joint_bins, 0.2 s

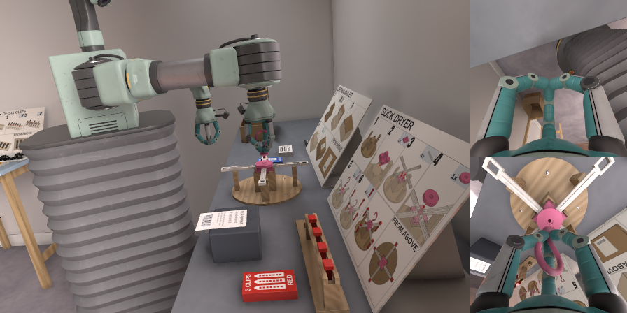R joints 92 33 -96 111 -124 103 -124, 458 -129 148, 1 -1 -100, 98 -18 2, 3, tips 0 -9 146, 9 5 146, -9 5 146. L joints 87 46 -100 136 -131 100 -39, 347 181 108, 0 0 -100, -16 -99 0, 0, tips 0 8 133, 7 -3 133, -7 -3 134. Torso joints 380. Base. Camera 138 -1005 431, 24 92 -31, 95 -29 -12

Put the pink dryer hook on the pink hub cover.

128 127 128 128 128 128 129 0 128 128 128 128 128 128 128 128 128 128 128 128 128 128 128 128 1 128 128 128 128 128 128 128 128 128 128 128 128 128
